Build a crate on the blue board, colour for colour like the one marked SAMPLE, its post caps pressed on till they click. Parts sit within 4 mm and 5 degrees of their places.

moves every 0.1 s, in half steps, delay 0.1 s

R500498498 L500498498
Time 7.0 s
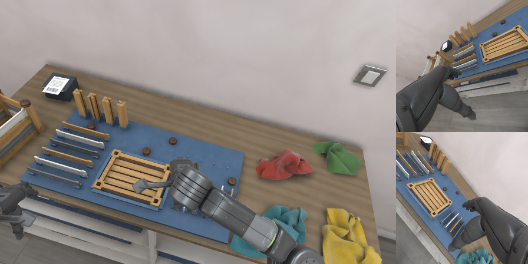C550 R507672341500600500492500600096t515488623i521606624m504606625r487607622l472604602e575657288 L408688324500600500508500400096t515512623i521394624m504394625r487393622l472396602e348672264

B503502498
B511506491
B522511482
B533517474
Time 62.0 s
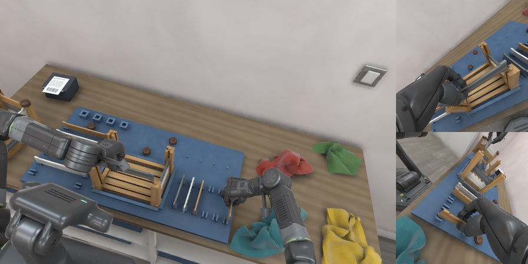C550 R560731358501600500403501526001t514538624i524554626m506555625r490543556l478542551e583673280 L458698370502600499474500404002t515464624i524447625m507448625r490457556l478458551e376657374

Le500502500
L499496498502500499500
hold
hold
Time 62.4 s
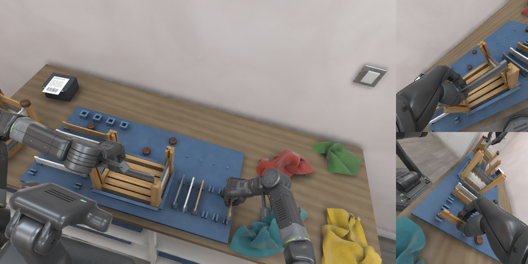C550 R560731358501600500403501526001t514538624i524554626m506555625r490543556l478542551e583673280 L459698371503600500473500404002t515464624i524447625m507448625r490457556l478458551e376657374

hold
L495498498
R496496500 L493498498
hold
R496496500
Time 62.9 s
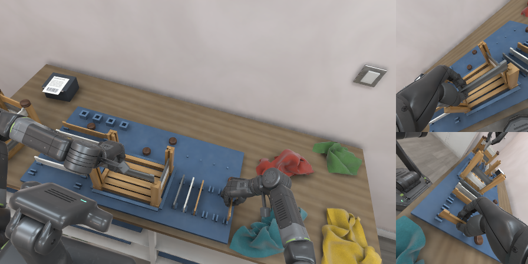C550 R560731358501600500403501526001t514538624i524554626m506555625r490543556l478542551e583673280 L458698370503600500473500404002t515464624i524447625m507448625r490457556l478458551e376657374

hold
hold
L497502499497502499500
L496506500495504498500
L496508500497504497500
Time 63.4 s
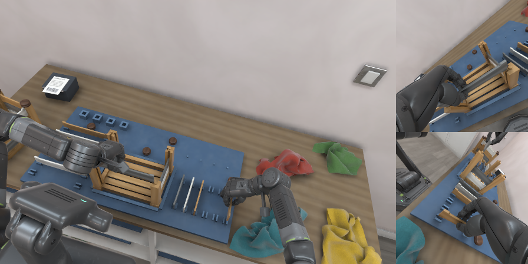C550 R559731358501600500403501526001t514538624i524554626m506555625r490543556l478542551e583673280 L458699370503600499473500404002t515464624i524447625m507448625r490457556l478458551e375658374

L497510499
L497510499
L497510499
L497506499
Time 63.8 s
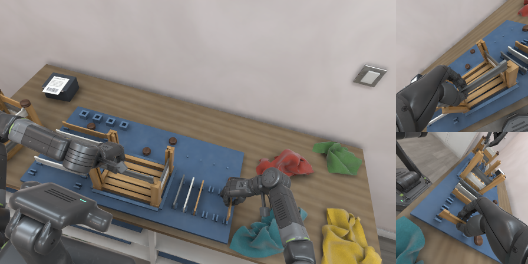C550 R559731358501600500403501526001t514538624i524554626m506555625r490543556l478542551e583673280 L458701371504600497471499404002t515464624i524447625m507448625r490457556l478458551e374660375

hold
hold
hold
L497514499
L497532499499500498500
